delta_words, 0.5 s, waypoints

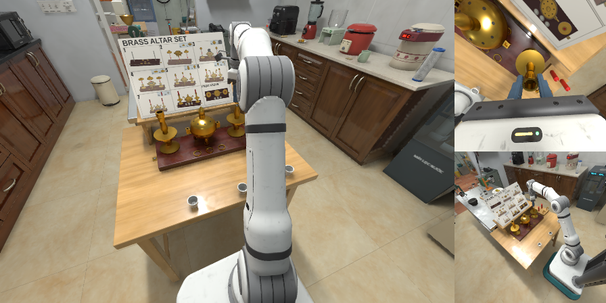R 43 341 700, 0 100 0, 39 0 92, 29. Base. Head -23 43. Camera 550, 0 68 73, 100 0 0

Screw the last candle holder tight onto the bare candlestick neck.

R down 12 near 1 close 29 B500500500
